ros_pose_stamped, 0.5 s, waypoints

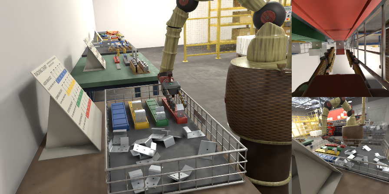R 416 119 93, -39 88 -26, -92 -40 0, 42. Base. Camera 264 1210 500, 26 -91 -31, -97 -25 -6
pose: {position: {x: 0.4165, y: 0.1193, z: 0.0926}, orientation: {x: -0.665, y: 0.435, z: 0.509, w: 0.331}}
gripper: {position: 0.0421}
base: {forward: 0.0000, left: 0.0000, turn_left: 0.000}

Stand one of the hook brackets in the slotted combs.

pose: {position: {x: 0.4016, y: 0.1499, z: 0.1567}, orientation: {x: -0.746, y: 0.334, z: 0.516, w: 0.255}}
gripper: {position: 0.0721}
base: {forward: 0.0001, left: -0.0001, turn_left: 0.000}
